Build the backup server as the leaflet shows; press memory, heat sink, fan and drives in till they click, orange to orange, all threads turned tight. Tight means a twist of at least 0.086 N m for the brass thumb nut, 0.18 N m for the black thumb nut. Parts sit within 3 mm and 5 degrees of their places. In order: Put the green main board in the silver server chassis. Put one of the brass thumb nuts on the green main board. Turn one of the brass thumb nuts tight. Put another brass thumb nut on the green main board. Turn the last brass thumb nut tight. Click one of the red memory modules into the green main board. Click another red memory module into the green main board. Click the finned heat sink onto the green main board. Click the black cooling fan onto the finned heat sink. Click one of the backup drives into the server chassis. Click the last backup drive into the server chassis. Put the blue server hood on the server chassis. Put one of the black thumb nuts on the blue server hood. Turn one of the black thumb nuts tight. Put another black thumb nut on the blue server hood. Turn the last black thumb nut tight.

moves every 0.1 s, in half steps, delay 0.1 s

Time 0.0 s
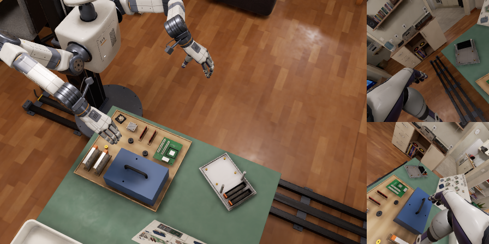C559 R433799417500600500591500459096t515488623i521606624m504606625r487607622l472604602e344741472 L523791488500600500409500541096t515512623i521394624m504394625r487393622l472396602e497776574

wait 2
Ri501500500r500489501l500498501
Ri502500500m501500500r500458494l502476507
Rm502500500r502436467l506446496
Rm502500500r503447447l507438468
Ri501500500r502475452l504460454
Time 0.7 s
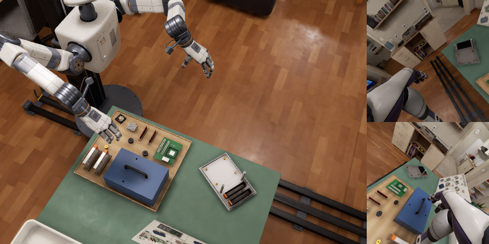C559 R433799417500600500591500459096t515488623i523605624m505606625r488565615l474579609e344741472 L523791488500600500409500541096t515512623i521394624m504394625r487393622l472396602e497776574

Rl502487464
hold
Rr500500498
R500498500l501500498 L500498500
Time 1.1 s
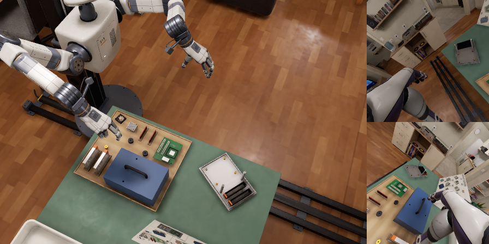C559 R433799417500600500591500459096t515488623i524605624m506606625r490540567l478539563e344741472 L523791488500600500409500541096t515512623i521394624m504394625r487393622l472396602e497776574

R500490500e500490500 L500490500e500490500
R500480500l500500498e500480500 L500480500e500480500
R500472500l500500498e500470500 L500472500e500472500
R500464500e500464500 L500464500e500464500
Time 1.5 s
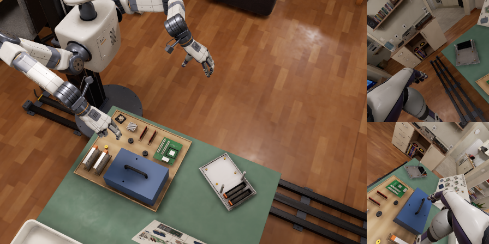C559 R433796417500600500591500459096t515488623i524605624m506606625r490540567l479539562e344737472 L523788487500600500409500541096t515512623i521394624m504394625r487393622l472396602e497773574

R500456500l500500498e500458500 L500456500e499458498
R500448500e501456502 L500448500e496452498
R500450500e499456503 L500450500e497454499
R500452500e500456500 L498452501e497454499
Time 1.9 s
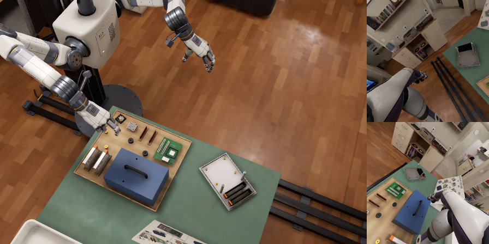C559 R433788417500600500591500459096t515488623i524605624m506606625r490540566l478539560e344730473 L523780487500600500409500541096t515512623i521394624m504394625r487393622l472396602e497766574

R500456500e500456500 L500456500e500456500
R500456500e500456500 L500456500e500456500
R500460500e500456500 L500458500e500458500
R500458500e500458500 L500458500e500458500
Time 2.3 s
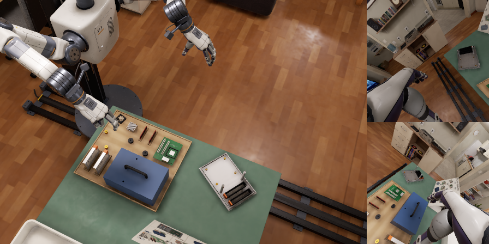C559 R433777417500600500591500459096t515488623i524605624m506606625r490540566l478539559e344719473 L523769488500600500409500541096t515512623i521394624m504394625r487393622l472396602e497754574

R500458500e500458500 L500458500e500458500
R500460500e499458498 L500460500e500458500
R500458500e500458500 L500458500e500458500
R500458500e500458500 L500458500e500458500
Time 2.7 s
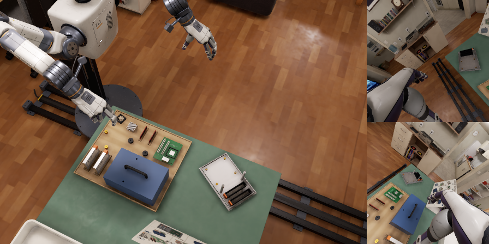C559 R433768417500600500591500459096t515488623i524605624m506606625r490540566l478539559e344710473 L523760488500600500409500541096t515512623i521394624m504394625r487393622l472396602e497746574

R500458500e500458500 L500458500e500458500
R500456500e500456500 L500456500e500456500
R500458500e500456500 L500458500e500456500
R500458500e500458500 L500458500e500458500
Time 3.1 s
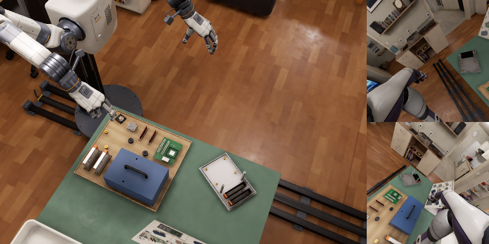C559 R433759417500600500591500459096t515488623i524605624m506606625r490540566l478539559e344702473 L523751488500600500409500541096t515512623i521394624m504394625r487393622l472396602e497737574

R500460500e500458500 L500460500e500460500
R500458500e500458500 L500458500e500458500
R500458500e500458500 L500458500e500458500
R500458500e500458500 L500458500e500458500
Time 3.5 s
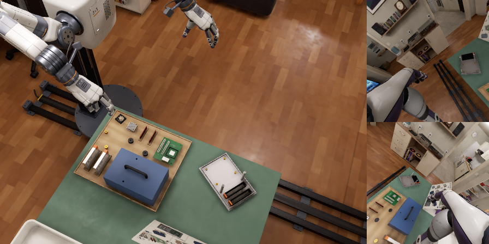C559 R433751417500600500591500459096t515488623i524605624m506606625r490540566l478539559e344693473 L523743488500600500409500541096t515512623i521394624m504394625r487393622l472396602e497728574

R500458500e500458500 L500458500e500458500
R500458500e500458500 L500458500e500458500
R500460500e500458500 L500458500e500458500
R500458500e500458500 L500458500e500458500
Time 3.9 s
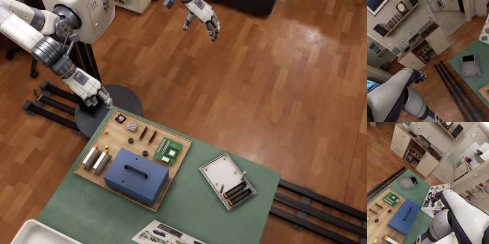C559 R433742417500600500591500459096t515488623i524605624m506606625r490540566l478539559e344684473 L523734488500600500409500541096t515512623i521394624m504394625r487393622l472396602e497719574

R500458500e499458498 L500458500e500458500
R500464500e499458498 L500464500e503460501
R500472500e499460498 L500472500e505466504
R500482500e499472498 L500482500e504476502
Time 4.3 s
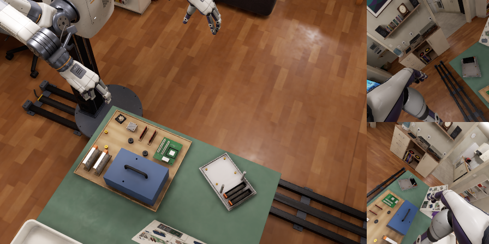C559 R433734417500600500591500459096t515488623i524605624m506606625r490540566l478539559e344676472 L523726488500600500409500541096t515512623i521394624m504394625r487393622l472396602e497711574

R500490500
L502498499
hold
hold
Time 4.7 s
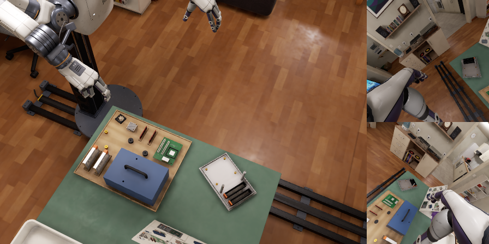C559 R433733417500600500591500459096t515488623i524605624m506606625r490540566l478539559e344674472 L523725488500600500409500541096t515512623i521394624m504394625r487393622l472396602e497710574

hold
hold
B501500499
R500500500 B503500495
B506500491
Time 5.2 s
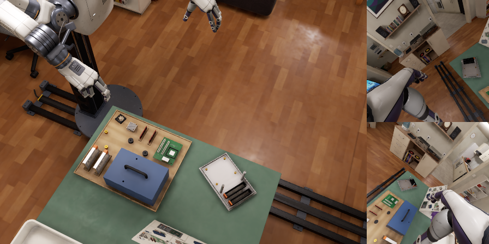C559 R433732417500600500591500458096t515488623i524605624m506606625r490540566l478539559e344674472 L523724487500600500409500542096t515512623i521394624m504394625r487393622l472396602e498710573

B509500487
B511500484
L502500499 B514500480
B517501476
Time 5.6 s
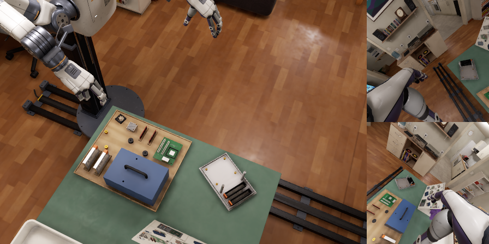C559 R430732413500600500589500454096t515488623i524605624m506606625r490540566l478539559e344674473 L523724478500600500411500546096t515512623i521394624m504394625r487393622l472396602e502710566

B520501473
B523501469
B526503466
B530504463
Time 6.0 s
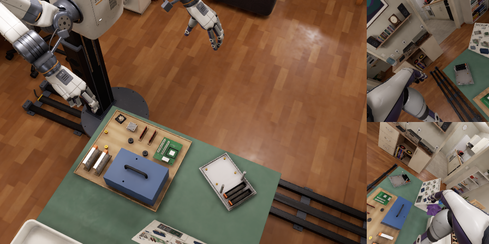C559 R425732407500600500585500447096t515488623i524605624m506606625r490540566l478539559e344674473 L523724465500600500415500553096t515512623i521394624m504394625r487393622l472396602e508710556

B533505459
B536506456
B539508454
B543511450
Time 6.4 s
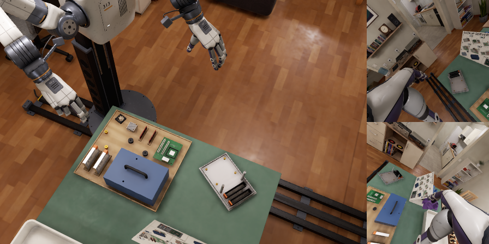C559 R418732398500600500576500435096t515488623i524605624m506606625r490540566l478539559e348674475 L524724441500600500424500565096t515512623i521394624m504394625r487393622l472396602e523710531

B546513447
B548516446
B551519444
B553522441
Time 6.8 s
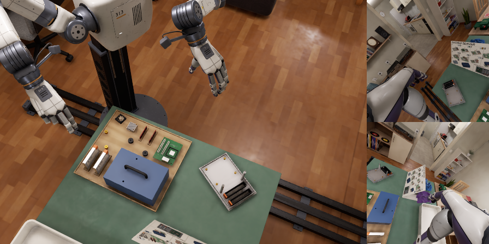C559 R413732391500600500565500424096t515488623i524605624m506606625r490540566l478539559e356674479 L524724415500600500436500576096t515512623i521394624m504394625r487393622l472396602e538710504

B555527439
B556531438
B558534436
B558538435
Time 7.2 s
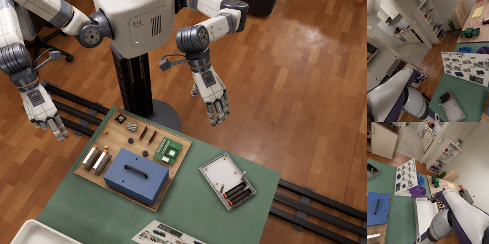C559 R409732387500600500549500413096t515488623i524605624m506606625r490540566l478539559e371674484 L523724390500600500451500587096t515512623i521394624m504394625r487393622l472396602e554710474

B557542434
B555545434
B554549433
B552553432
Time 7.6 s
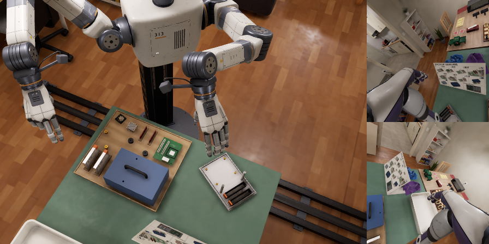C559 R409733387500600500532500405096t515488623i524605624m506606625r490540566l478539559e386674489 L522724369500600500468500595096t515512623i521394624m504394625r487393622l472396602e566710451

B550557432
B547558433
B543560433
B539561433
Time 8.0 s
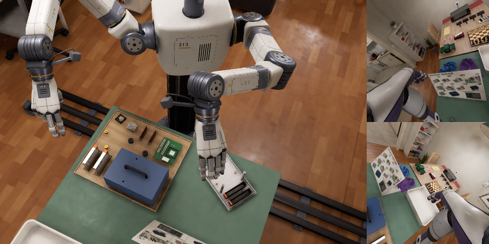C559 R414732394500600500509500400096t515488623i524605624m506606625r490540566l478539559e418674499 L520724350500600500491500600096t515512623i521394624m504394625r487393622l472396602e582710416

B535561434
B531562435
B527561437
B523560438
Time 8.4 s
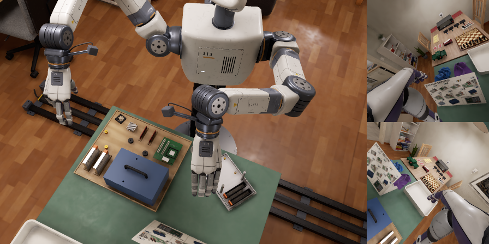C559 R421732405500600500489500401096t515488623i524605624m506606625r490540566l478539559e446674507 L516724341500600500511500599096t515512623i521394624m504394625r487393622l472396602e590710393

B519558440
B516557441
B512555443
B509551446
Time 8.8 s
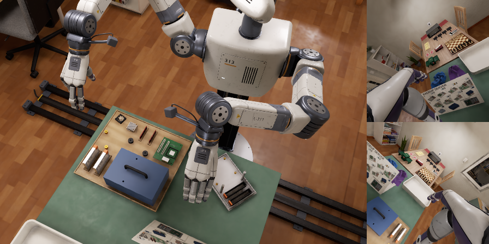C559 R432732419500600500471500404096t515488623i524605624m506606625r490540566l478539559e474674515 L513724339500600500529500596096t515512623i521394624m504394625r487393622l472396602e595710376

B507548448
B504545450
B502542453
B500538456
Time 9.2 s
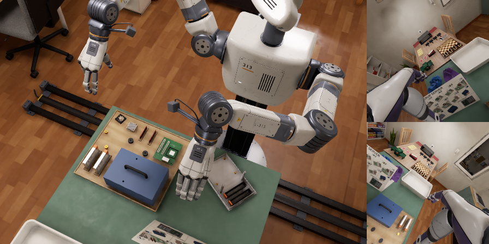C559 R442732434500600500457500410096t515488623i524605624m506606625r490540566l478539559e499674521 L510724342500600500543500590096t515512623i521394624m504394625r487393622l472396602e597710366

B499534459
B499531462
B498528465
B497524469
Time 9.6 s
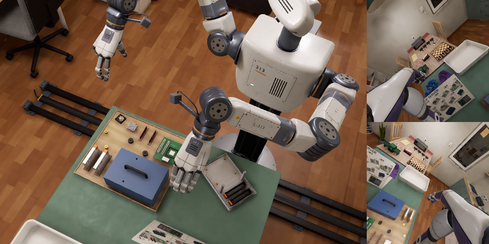C559 R451732446500600500446500416096t515488623i524605624m506606625r490540566l478539559e518674526 L508724347500600500554500584096t515512623i521394624m504394625r487393622l472396602e597710360

B497520473
B497517477
B497515480
B498512483
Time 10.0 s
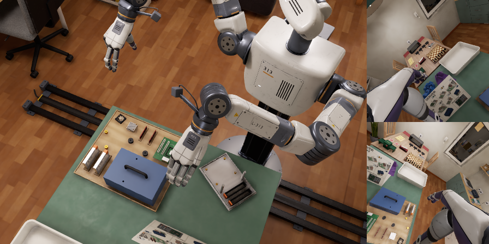C559 R457732455500600500440500420096t515488623i524605624m506606625r490540566l478539559e530674529 L506724352500600500560500580096t515512623i521394624m504394625r487393622l472396602e596710358

B498509487
B498506491
B500503495
hold
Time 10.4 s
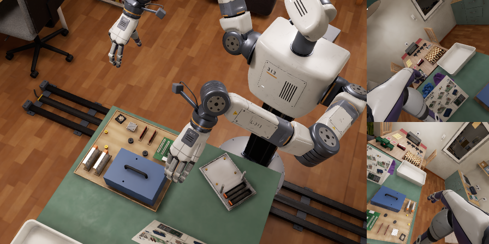C559 R460732458500600500438500422096t515488623i524605624m506606625r490540566l478539559e535674531 L506724353500600500562500578096t515512623i521394624m504394625r487393622l472396602e596710357

hold
hold
hold
hold
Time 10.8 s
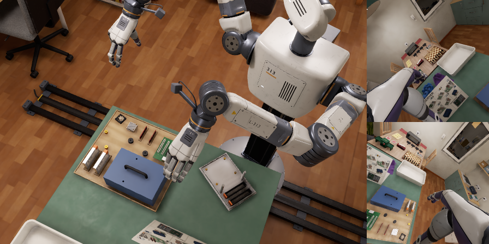C559 R459732458500600500438500422096t515488623i524605624m506606625r490540566l478539559e534674531 L505724353500600500562500578096t515512623i521394624m504394625r487393622l472396602e595710357

R502498499t500509501i500488501m500491500 L524500489
R500496500t500512501i500485501m500488500 L548500478
Rt500512501i500487500m500488500 L576500467
Rt500512500i500489500m500488500 L597500459e592494440
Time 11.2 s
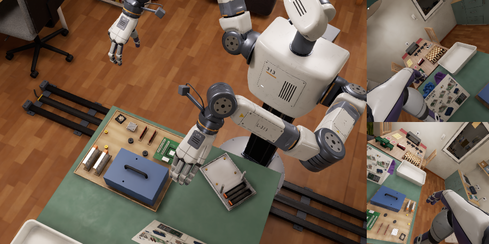C559 R459732458500600500438500422079t515499624i524591625m506595625r490540566l478539559e535674531 L514724350500600500562500578096t515512623i521394624m504394625r487393622l472396602e603711351

Rt500513500i500488500m500488500 L611500454e608492439
Rt500513500i500487500m500488500 L615498454e608502447
Rt500512500i500488500m500488500 L615500454e604516452
Rt500511500i500488500m500488500 L614500452e607520459
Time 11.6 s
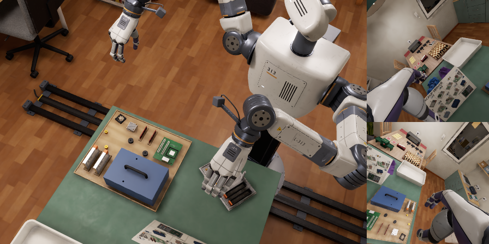C559 R459732458500600500438500422051t515513624i524577625m506581625r490540566l478539559e535674531 L537724341499600500562501578096t515512623i521394624m504394625r487393622l472396602e625712339

Rt500510500i500488500m500488500 L612500452
Rt500509500i500495500m500488500 L613500451
Rt500509500i500496500m500495500 L614500452
Rt500503500m500496500 L614500452
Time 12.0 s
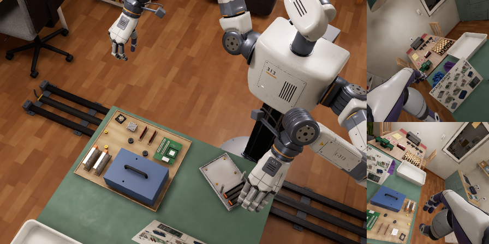C559 R459732458500600500438500422028t515525624i524567626m506567625r490540566l478539559e535674531 L561724331499600500562501578096t515512623i521394624m504394625r487393622l472396602e647717334

Rt500504500 L609500456
Rt500504499i500496499m500495499r500501499 L600498459e593520504
Rt500501500i500499500m500499500 L579500468e575510509
Rt500501500 L556500476e550508508
